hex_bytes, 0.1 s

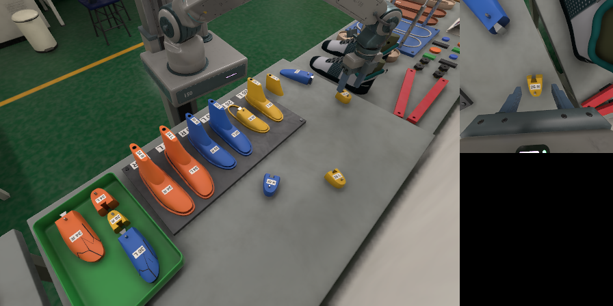R 412 517 663, 0 100 0, 93 0 36, 62. Base. Camera 563, -1 81 59, 100 1 0

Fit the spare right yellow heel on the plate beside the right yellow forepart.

800800800800800800708800800800
